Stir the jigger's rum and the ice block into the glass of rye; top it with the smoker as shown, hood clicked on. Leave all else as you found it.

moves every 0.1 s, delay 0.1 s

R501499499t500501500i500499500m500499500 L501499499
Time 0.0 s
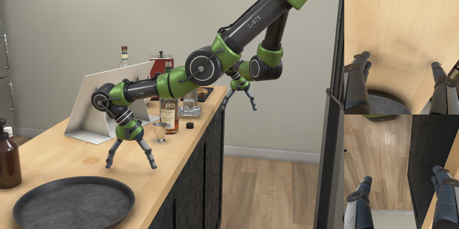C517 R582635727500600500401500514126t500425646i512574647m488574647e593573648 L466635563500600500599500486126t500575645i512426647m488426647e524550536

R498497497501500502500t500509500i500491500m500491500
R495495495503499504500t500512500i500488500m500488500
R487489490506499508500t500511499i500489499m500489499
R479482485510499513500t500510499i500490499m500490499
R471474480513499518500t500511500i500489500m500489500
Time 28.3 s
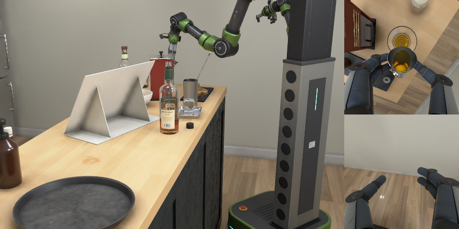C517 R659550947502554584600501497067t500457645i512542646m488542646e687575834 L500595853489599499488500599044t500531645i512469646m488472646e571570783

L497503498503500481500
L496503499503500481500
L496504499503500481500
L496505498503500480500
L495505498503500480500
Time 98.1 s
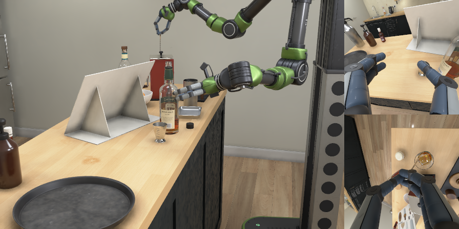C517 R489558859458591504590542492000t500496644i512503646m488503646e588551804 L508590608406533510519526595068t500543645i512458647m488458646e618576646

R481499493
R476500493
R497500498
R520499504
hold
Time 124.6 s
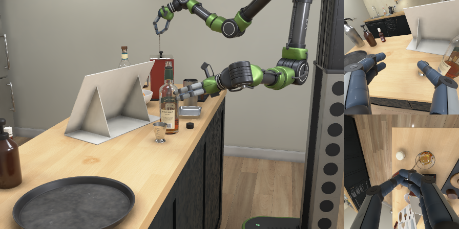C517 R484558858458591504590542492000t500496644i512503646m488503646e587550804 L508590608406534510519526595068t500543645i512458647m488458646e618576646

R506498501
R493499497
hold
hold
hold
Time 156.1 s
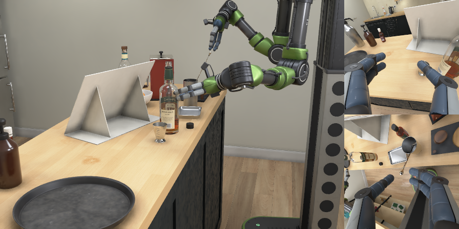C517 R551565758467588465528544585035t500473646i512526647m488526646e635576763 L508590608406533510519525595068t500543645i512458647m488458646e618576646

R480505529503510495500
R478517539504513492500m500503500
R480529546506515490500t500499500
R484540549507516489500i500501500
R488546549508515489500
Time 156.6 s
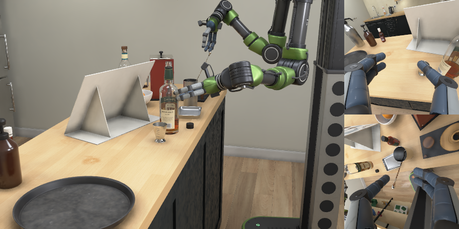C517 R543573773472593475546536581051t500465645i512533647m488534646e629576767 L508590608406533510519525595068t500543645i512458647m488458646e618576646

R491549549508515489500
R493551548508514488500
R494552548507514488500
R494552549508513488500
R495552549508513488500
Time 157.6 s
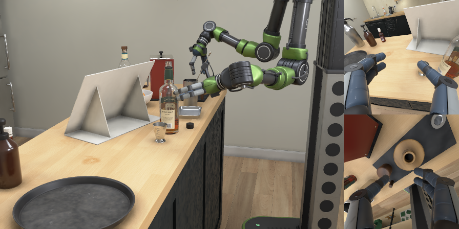C517 R538609808497600497577504564051t500465645i512534647m488534646e622575773 L508590608406533510519526595068t500543645i512458647m488458646e618576646

R500513512
R501506506502502499500
hold
hold
hold
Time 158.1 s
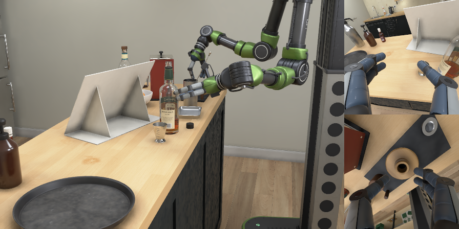C517 R538614812500600500580500560051t500465645i512534647m488534646e621574774 L508590608406533510519526595068t500543645i512458647m488458646e618576646

hold
hold
hold
R501505499
R500512499
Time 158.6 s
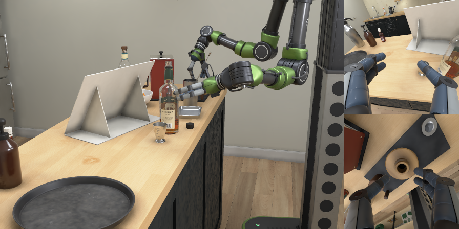C517 R538614812500600500580500560051t500465645i512534647m488534646e621574774 L508590608406533510519526595068t500543645i512458647m488458646e618576646

R500519499
R500523500
R501525500
R501524500
R502521500
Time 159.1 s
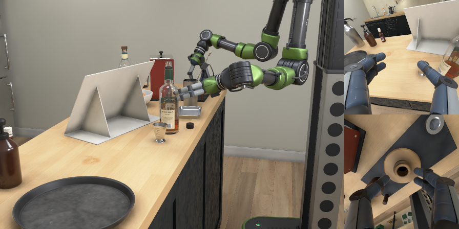C517 R538623812500600500580500560051t500465645i512534647m488534646e622575773 L508590608406533510519526595068t500543645i512458647m488458646e618576646

R502518500
R502512500
hold
hold
hold
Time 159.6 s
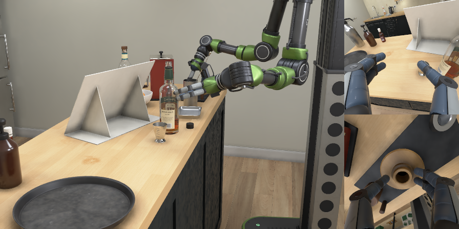C517 R538627812500600500580500560051t500465645i512534647m488534646e622575773 L508590608406533510519526595068t500543645i512458647m488458646e618576646

hold
Rt500504500i500496500m500496500
Rt500505500i500495500m500495500
Rt500505500i500495500
Rt500505500i500495500m500495500
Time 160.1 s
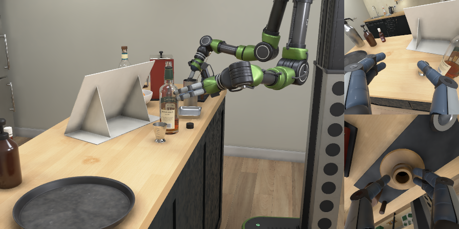C517 R538628812500600500580500560043t500469646i512530647m488530647e622575773 L508590608406533510519526595068t500543645i512458647m488458646e618576646

Rt500505500i500495500m500495500
Rt500505500i500495500m500495500
Rt500505500i500495500m500499500
Rt500504499i500496499m500497499
Rt500512496i500490497m500491498
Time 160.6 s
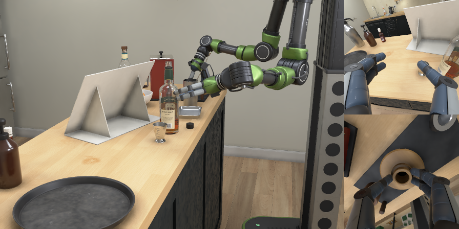C517 R538627812500600500580500560036t500473646i512526647m488527647e622575773 L508590608406533510519526595068t500543645i512458647m488458646e618576646

Rt500520492i500484494m500484495
Rt500521492i500482494m500483495
Ri500481494m500482494
Rm500481494
hold
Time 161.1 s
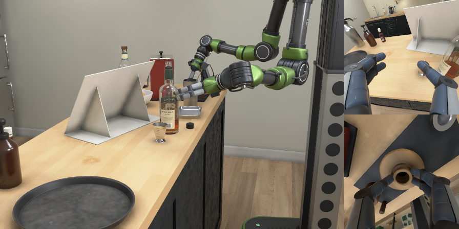C517 R538627812500600500580500560034t500476645i512527647m488527647e622575773 L508590608406533510519526595068t500543645i512458647m488458646e618576646

hold
R500493500
R500486500
R499473503499501501500
R497464508499503501500
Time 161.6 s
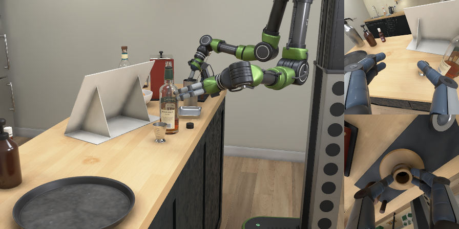C517 R538624812500600500580500560034t500476645i512527647m488527647e622575773 L508590608406533510519526595068t500543645i512458647m488458646e618576646

R492458520499506501500
R486457534499510502500
R479458547499514502500
R474459554499517503500
R468460556500518502500
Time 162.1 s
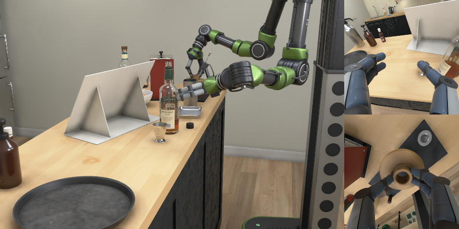C517 R532609825498600499587503549034t500476645i512527647m488527647e614572781 L508590608406533510519525595068t500543645i512458647m488458646e618576646

R462461554500519502500
R453465548501519501500
R446471542501519499500
R443484535501518498500
R444495528501517497500
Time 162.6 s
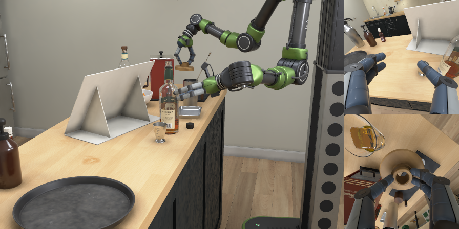C517 R516597843497600499596503528034t500476645i512527647m488527647e597561795 L508590608406533510519526595068t500543645i512458647m488458646e618576646

R455503519501514498500
R467505512501510499500
R482503506
R492501502
hold
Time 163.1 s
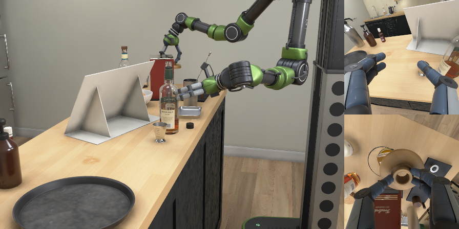C517 R501598850500600500599500513034t500476645i512527647m488527647e587553800 L508590608406533510519526595068t500543645i512458647m488458646e618576646

hold
hold
hold
hold
hold
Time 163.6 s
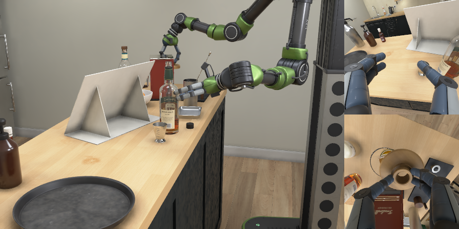C517 R501598850500600500599500512034t500476645i512527647m488527647e587553800 L508590608406533510519526595068t500543645i512458647m488458646e618576646

hold
hold
Rt500519494i500480493
R501499499
hold
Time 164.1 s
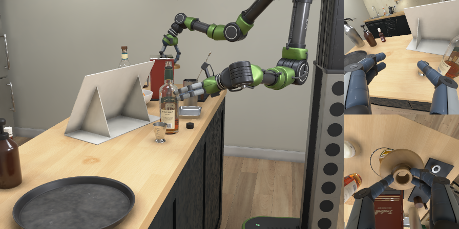C517 R501598850499600500599501513034t500476645i512527647m488527647e587553800 L508590608406533510519526595068t500543645i512458647m488458646e618576646

hold
R497499499500501499500
R491500500
R480500502500500498500
R471502504500500498500
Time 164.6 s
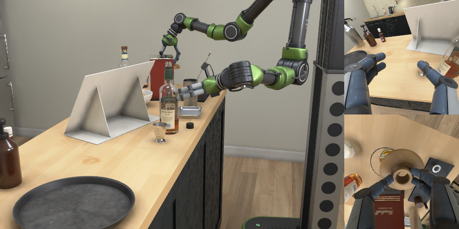C517 R498598850501600500599499512034t500476645i512527647m488527647e585551801 L508590608406533510519526595068t500543645i512458647m488458646e618576646

R469503505500500497500
R473506504
R483509502
R492511500500500500500
R498511500
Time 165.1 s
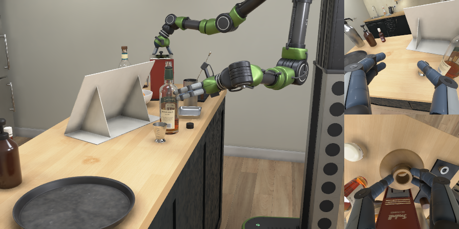C517 R489602852504600499599496512034t500476645i512527647m488527647e576540805 L508590608406533510519526595068t500543645i512458647m488458646e618576646

R501509499
R501506500
hold
hold
hold
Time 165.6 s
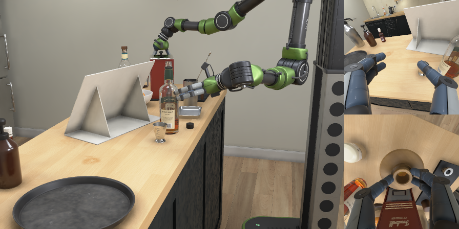C517 R488604852504600499599497512034t500476645i512527647m488527647e575539805 L508590608406533510519526595068t500543645i512458647m488458646e618576646

R502499499
hold
hold
Rt500514496i500484495m500485496
Rt500505499i500495499m500495499
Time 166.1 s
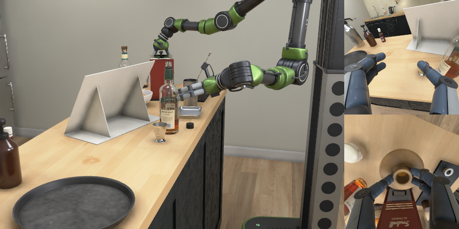C517 R489604852503600500599497512034t500476645i512527647m488527647e575539805 L508590608406533510519526595068t500543645i512458647m488458646e618576646

Rt500499500i500501500m500501500
Rt500498500i500502500m500502500
Rt500497500i500504500m500504500
Rt500496500i500505500m500505500
Rt500491500i500506500m500505500
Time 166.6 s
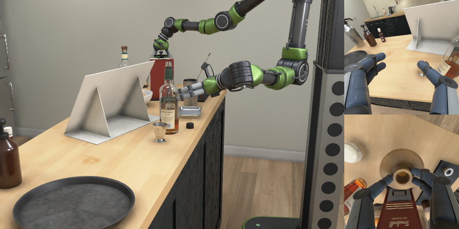C517 R489604852503600499599497512040t500473645i512530647m488530647e575539805 L508590608406533510519526595068t500543645i512458647m488458646e618576646

Ri500504500
Rt500495501
hold
hold
hold
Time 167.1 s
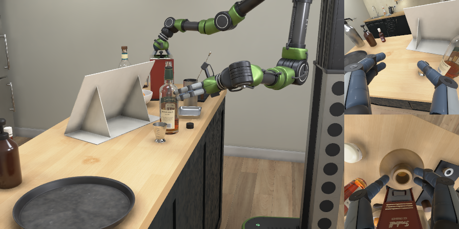C517 R489605852504600499599497512052t500464646i512534647m488534647e575539805 L508590608406533510519526595068t500543645i512458647m488458646e618576646

R501493499
R502486499
R504474499
R510466498
R526468495499500501500
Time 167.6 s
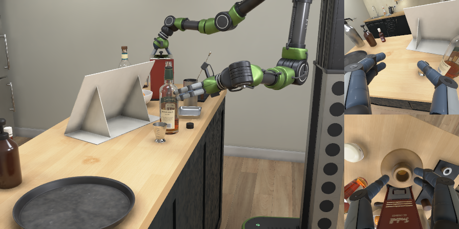C517 R489600852503600500599497512052t500464646i512534647m488534647e576540804 L508590608406533510519526595068t500543645i512458647m488458646e618576646

R544477492
R560493489499499501500
R567507488499499501500
R567522488499500501500
R565532488
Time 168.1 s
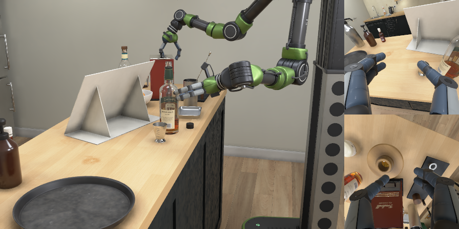C517 R506595848501600499599499513052t500464646i512534647m488534647e592557798 L508590608406533510519526595068t500543645i512458647m488458646e618576646

R562539489500500500500
R559542490
R555541491501500500500
R550538492
R540529493
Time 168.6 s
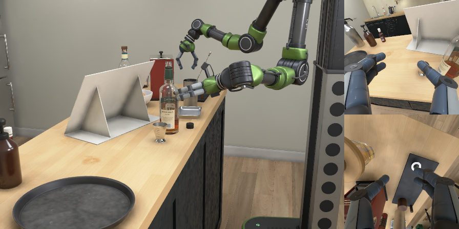C517 R531611844501600500599500512052t500464646i512534647m488534647e610569788 L508590608406533510519526595068t500543645i512458647m488458646e618576646

R529521495
R517511497500500501500
hold
hold
hold
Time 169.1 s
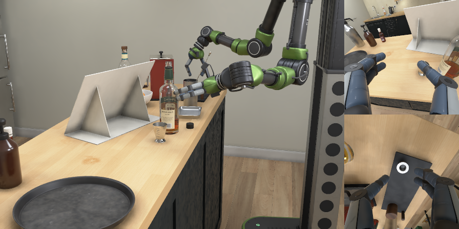C517 R538617843500600500599500512052t500464646i512534647m488534647e616571784 L508590608406533510519526595068t500543645i512458647m488458646e618576646

R501500499
hold
hold
hold
R501506500t500502500i500499500m500499500
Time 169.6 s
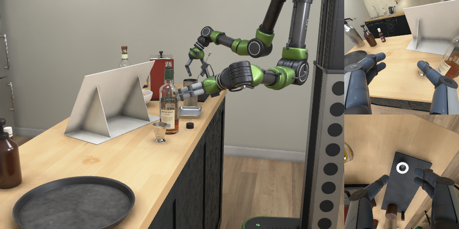C517 R538617843500600500599500512052t500464646i512534647m488534647e616571784 L508590608406533510519526595068t500543645i512458647m488458646e618576646

R501512500
R501520500
R501524500
R502525500
R502524500501500500500
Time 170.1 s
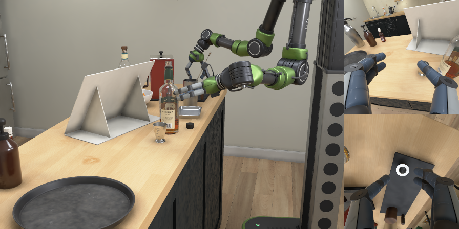C517 R538624843500600499599500512050t500466646i512533647m488533647e616572783 L508590608406533510519526595068t500543645i512458647m488458646e618576646

R502521500
R501518500
R501512500
hold
R501502499500500500500
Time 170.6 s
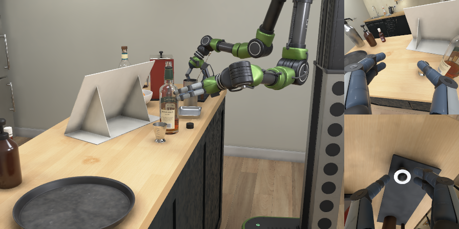C517 R538630843500600500599500512050t500466646i512533647m488533647e616572783 L508590608406533510519526595068t500543645i512458647m488458646e618576646

hold
hold
R501499500
hold
hold
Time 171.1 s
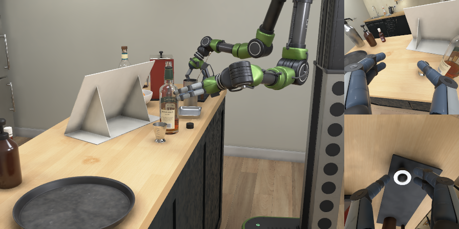C517 R538631843500600500599500512050t500466646i512533647m488533647e616572783 L508590608406533510519526595068t500543645i512458647m488458646e618576646

hold
R500499501
hold
hold
hold
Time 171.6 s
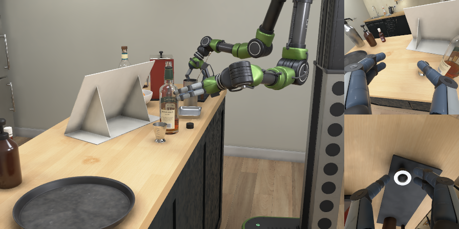C517 R538631843500600500599500512050t500466646i512533647m488533647e616572784 L508590608406533510519526595068t500543645i512458647m488458646e618576646

hold
Rt500506500i500494500m500495500
hold
Rt500506500i500494500m500495500
Rt500506500i500494500m500494500
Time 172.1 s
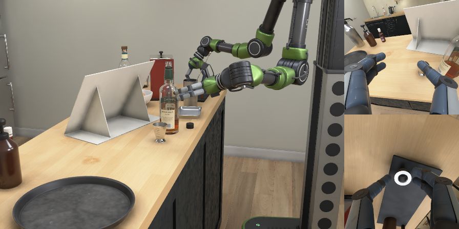C517 R538631843500600500599500512040t500472646i512528647m488529647e616572784 L508590608406533510519526595068t500543645i512458647m488458646e618576646

Rt500506500i500494500m500494500
Rt500506500i500494500m500494500
Rt500506500i500494500m500494500
Rt500504499i500497499m500497499
Rt500509497i500494498m500494498
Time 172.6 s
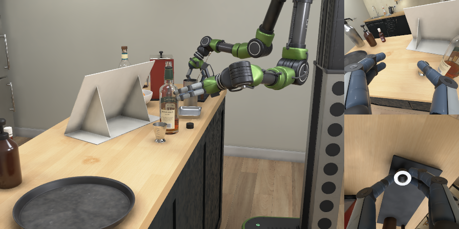C517 R538630843500600500599500512029t500477647i512523648m488524647e616572784 L508590608406533510519526595068t500543645i512458647m488458646e618576646

Rt500513494i500490496m500490496
Rt500514494i500489496m500489496
Rt500514495i500488496m500488496
Rt500511497i500491497m500489497
Rt500509498i500492498m500491498
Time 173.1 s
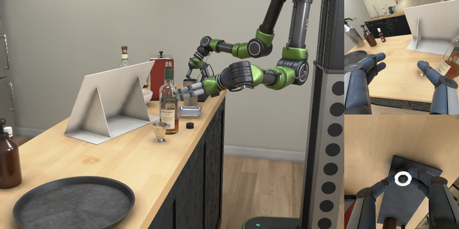C517 R538631843500600500599500512027t500479645i512522647m488524647e616572784 L508590608406533510519526595068t500543645i512458647m488458646e618576646

hold
hold
R501493499t500510497
R501485499
R499473500
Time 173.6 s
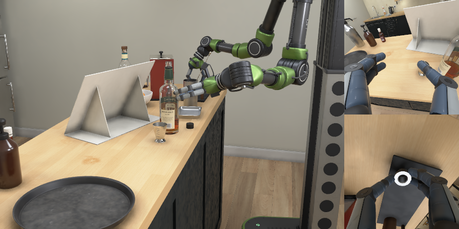C517 R538630843500600500599500512028t500478645i512522647m488524647e616572783 L508590608406533510519526595068t500543645i512458647m488458646e618576646

R495464500
R484456503
R471452506
R458450509499500500500
R449450510499499499500
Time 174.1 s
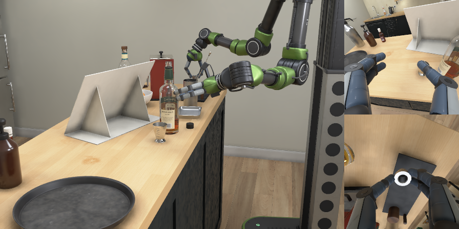C517 R533615844500600500599500512028t500478645i512522647m488524647e610569788 L508590608406533510519526595068t500543645i512458647m488458646e618576646

R444451511
R442452511
R439454510
R437458509
R437469508t500511496m500490497
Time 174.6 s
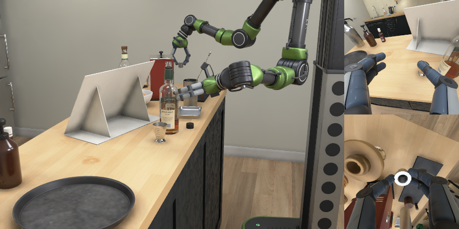C517 R510598849501600499599499513028t500478645i512522647m488524647e591556799 L508590608406533510519526595068t500543645i512458647m488458646e618576646

R440482507501501501500t500513496i500491497m500489497
R452493505t500514496i500489497m500488497
R465499503
R480501501
Rm500487496
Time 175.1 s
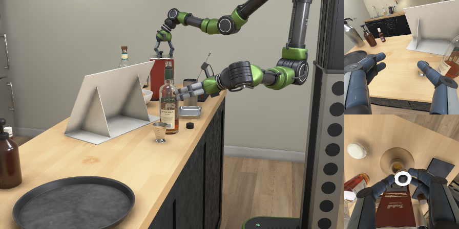C517 R490592852501600500599499512027t500479645i512522647m488524647e577542804 L508590608406533510519526595068t500543645i512458647m488458646e618576646

hold
Rt500509497i500493498m500490497
R501499500500500501500
hold
hold
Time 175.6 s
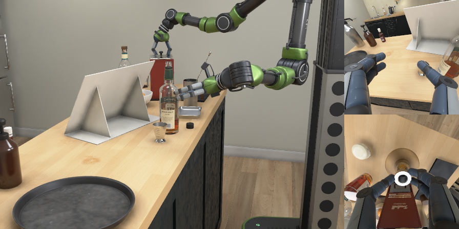C517 R488593852500600500599500512027t500478646i512522647m488524647e577541804 L508590608406533510519526595068t500543645i512458647m488458646e618576646

hold
R502498499
R502498499
hold
hold
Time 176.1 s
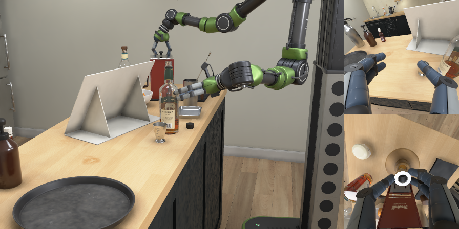C517 R489592852500600500599500512027t500478646i512522647m488523647e577541804 L508590608406533510519526595068t500543645i512458647m488458646e618576646

hold
hold
R501499499
hold
hold
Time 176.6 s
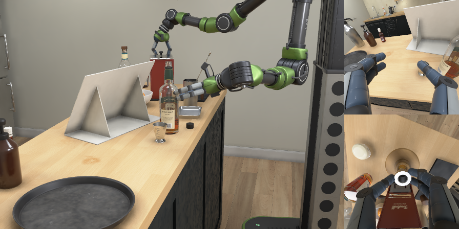C517 R489593852500600500599500512027t500478646i512522647m488523647e577541804 L508590608406533510519526595068t500543645i512458647m488458646e618576646

R502504499
R502509499
R502514499
R502516499
R501516499
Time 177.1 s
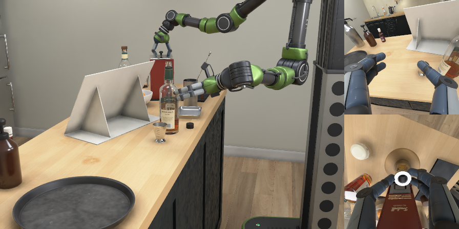C517 R489596852500600500599500512027t500478646i512522647m488523647e577541804 L508590608406533510519526595068t500543645i512458647m488458646e618576646

R501515499
R501513499
R501511499
hold
hold
